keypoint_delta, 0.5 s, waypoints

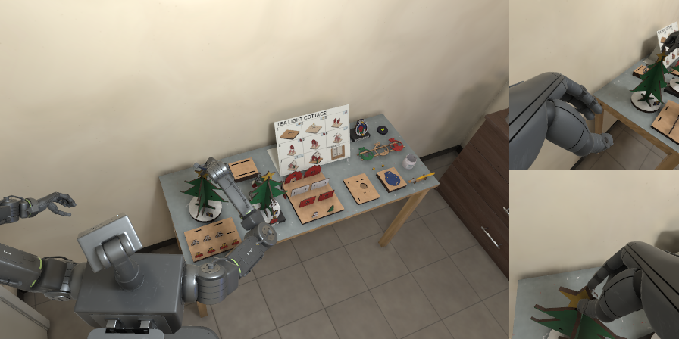R -147 1319 957, -50 86 10, 26 4 96, 8, tips 12 25 105, 13 53 105, 5 37 62, -8 34 54, -18 34 48. L -594 1217 695, 64 76 -6, -9 0 -100, 27, tips 13 -20 105, 18 -59 106, 4 -59 105, -10 -59 102, -23 -61 92. Base. Camera 2436, 4 80 59, 100 -5 0

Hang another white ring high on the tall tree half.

R525485487496497489495497499t500500499i500501500m500500501r500499502l501499502 L500500500499500496500500505t500500500i500499499m500500500r500501500l500500500
